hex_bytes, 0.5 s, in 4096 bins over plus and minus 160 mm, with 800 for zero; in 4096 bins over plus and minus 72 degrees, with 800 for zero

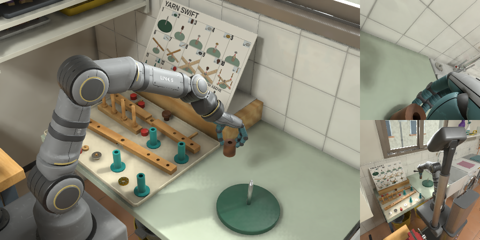R 140 825 973, 2 100 0, 100 -2 -2, 27, tips 13 18 104, 18 58 105, 3 58 105. Base. Camera 991, 0 61 79, 100 0 0

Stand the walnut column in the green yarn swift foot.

421A1F7F9800800800D99800800800800800800800800800800800800
